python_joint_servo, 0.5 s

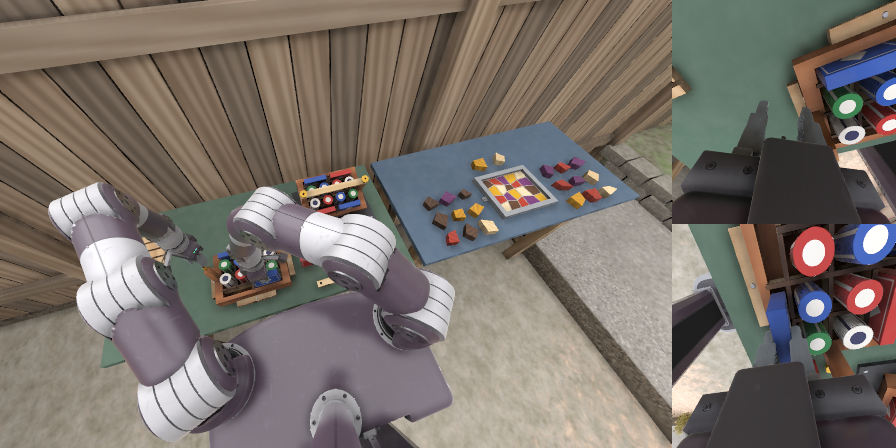R joints -47 50 33 72 0 25 -42, 352 126 100, 0 -1 -100, 100 -1 0, 19. L joints 20 63 7 87 0 24 -51, 478 339 102, -1 0 -100, -53 -85 1, 39. Torso joints 884. Base. Camera 8 -18 905, 50 -16 -85, -31 -95 0
right.servo_j([-0.825, 0.869, 0.575, 1.265, -0.005, 0.436, -0.735])
right.gripper.move(0.019)
left.servo_j([0.342, 1.102, 0.116, 1.510, -0.008, 0.419, -0.896])
left.gripper.move(0.039)
torso.move(0.884)
base.move(0.000, 0.000, 0.000)

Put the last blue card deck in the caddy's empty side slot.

right.servo_j([-0.824, 0.898, 0.576, 1.247, -0.006, 0.424, -0.735])
right.gripper.move(0.013)
